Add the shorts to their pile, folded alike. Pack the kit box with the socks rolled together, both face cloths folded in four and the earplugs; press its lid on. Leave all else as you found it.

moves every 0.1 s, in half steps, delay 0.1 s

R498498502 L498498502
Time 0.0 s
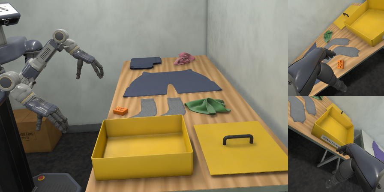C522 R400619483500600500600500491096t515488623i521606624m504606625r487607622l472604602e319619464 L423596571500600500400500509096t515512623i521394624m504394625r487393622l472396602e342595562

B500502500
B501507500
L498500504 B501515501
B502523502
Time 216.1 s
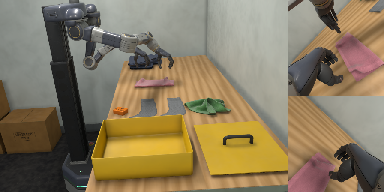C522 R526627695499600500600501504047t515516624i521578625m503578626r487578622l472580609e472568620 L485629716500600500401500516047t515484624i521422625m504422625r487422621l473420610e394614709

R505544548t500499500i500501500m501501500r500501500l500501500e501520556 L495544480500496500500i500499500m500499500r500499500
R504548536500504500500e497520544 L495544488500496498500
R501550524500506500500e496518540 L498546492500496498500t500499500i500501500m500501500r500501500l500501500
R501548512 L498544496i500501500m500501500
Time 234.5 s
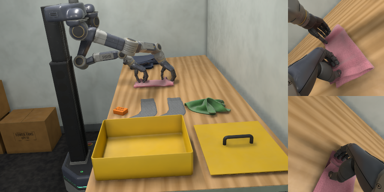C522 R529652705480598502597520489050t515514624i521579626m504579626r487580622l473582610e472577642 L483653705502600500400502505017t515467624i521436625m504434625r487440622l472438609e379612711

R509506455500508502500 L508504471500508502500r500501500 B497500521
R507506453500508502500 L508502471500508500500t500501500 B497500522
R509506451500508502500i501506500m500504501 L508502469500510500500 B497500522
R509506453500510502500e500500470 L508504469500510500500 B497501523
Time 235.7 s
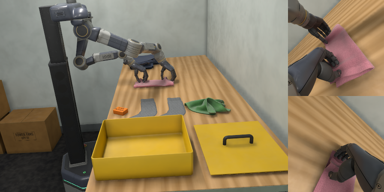C522 R529653706480598502597520489051t515514624i521580625m504580625r487580622l473582610e477579639 L483653706502600500400502505017t515467624i521435625m504434626r487441622l472439609e379612708

R499506488 L502502494 B499500507
R500506494 L500504498 B500500504
Ri501504500
R498506500
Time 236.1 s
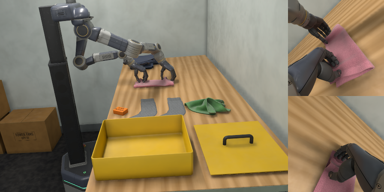C522 R529653706481598502597519489051t515514624i521580625m504580625r487580622l473582610e477579639 L483653706502600500400502504017t516467624i521435625m504434626r487441622l472439609e379612707

Ri500504501m501502501 L498502502
hold
hold
R498502496 L496500498
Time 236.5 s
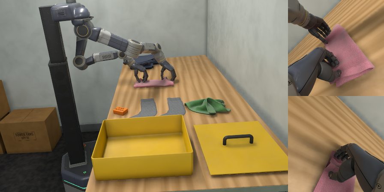C522 R529653706481598502597519489050t515514624i521580626m504579625r487580622l473582610e477579639 L483653706502600500400502504017t515467624i521435625m504434626r487441622l472439609e379612707

R498502494500502502500 L494500498t500503500i500499500m500501499r500497500l500497500
R498504494 L492500496500502500500t500510501i500494501m500495500r500490500l500490500
Ri500503500m499502500 L490502497t500507501i500497501m500497500l500491500
L490502495t500511500i500493500m500493500r500489500l500490500
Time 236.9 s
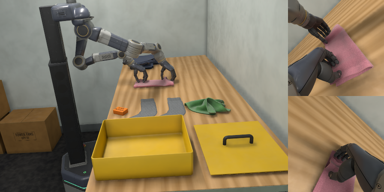C522 R529652706480598502597520489050t515514624i522580626m505580626r487580622l473582610e477580639 L482653705502600500400502505025t515471624i521432625m504432625r487435622l472432609e378612707

L492502494t500507500i500497500m500497500r500496500l500496500
L492502494t500511500i501494499m501495499r500495500l500496500
L492502494500502500500t500510501i501494500m501496500l500497500
Ri499502500 L492502494t500509501m501496500
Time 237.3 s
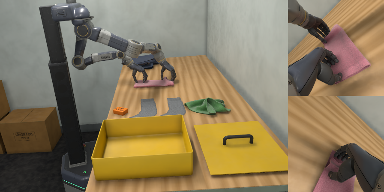C522 R529652705480598502597520489050t515514624i522580626m504580625r487580622l473582610e477580638 L480653705502600500400502505037t515479624i521427625m504426625r487427622l472425609e376612708

L492502494i500497500
L492502494m500499500
L492502494498502502500t501495499i500501500r500503500l500503500
L494502496t501486498i500506500m500504500
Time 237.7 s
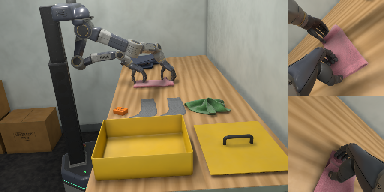C522 R529652705480598502597520489050t515514624i521580626m504580625r487580622l473582610e477580638 L479653704502600500400502506046t514484625i521423625m504422625r487425622l472424609e375612708

Lt502479496i500511499m500506499
Lt502482496i499511499m500506499
Lt501491498m500506499r500503500l500503500
Lt500500501i500503500r500505500l500505500
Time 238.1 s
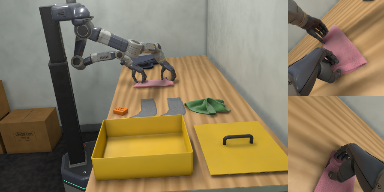C522 R529652705480598502597520489050t515514624i521580626m504580625r487580622l473582610e477580638 L478653703501600499400501507019t516463621i521432625m504428624r487428622l472426609e375612709

Lt499501501i500503499m500504500r500506500l500505500
Ri500501499 Lt499502501i500502500l500504500
Lt500500501i500502500r501503500
R498502498i500501500m499501501 Lt500501501l501502500
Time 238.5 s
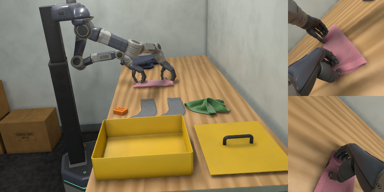C522 R529652705480598502597520489050t515514624i521580625m504579625r487580622l473582610e477580638 L478653703501600499400501507016t516464622i521434624m504431624r487434622l472432609e375612709

R496494498 Lt500502501r500502500
R494486500 Lt499503501r500502500l500502500
R494480502 Lt499504501i500500501
R494478502i500499500m501500499 Li500499501m500501501
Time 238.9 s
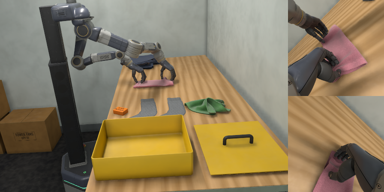C522 R528651705480598502597520488051t515514624i521581625m503580626r487580622l473582610e477579638 L479653703501600499400501507018t516466623i521434625m504432624r488436622l472434609e375612709

R494478502m501499499 Lt500503501r500501499l500501500
R492478502 Lr500502499
R484486501i500499500 Ll500501500
R474494502 Lm500501500l500501500
